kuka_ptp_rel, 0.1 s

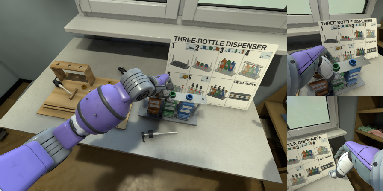R joints 27 21 52 122 44 -94 30, 408 -449 243, 45 45 -78, 71 -70 0, 31, tips 15 15 124, 15 78 125, 6 43 74, -10 40 66. L joints 52 17 -50 110 22 -68 63, 465 -93 143, -6 -52 -85, -99 13 0, 22, tips 15 -22 124, 15 -73 125, 6 -45 63, -10 -43 56. Torso joints 457. Base. Head 3 54. Camera 148 4 573, 58 3 -81, 5 -100 0

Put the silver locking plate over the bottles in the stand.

R: GRIP(30.2)
L: PTP_REL {A1 0.25, A2 -0.15, A3 -0.16, A4 -0.05, A5 -0.16, A6 -0.56, A7 -0.01}
L: GRIP(8.4)
L: SET_thumb({thumb_x -1.0, thumb_y 10.0, thumb_z 2.0})
L: SET_index({index_x -2.0, index_y -10.0, index_z 2.0})
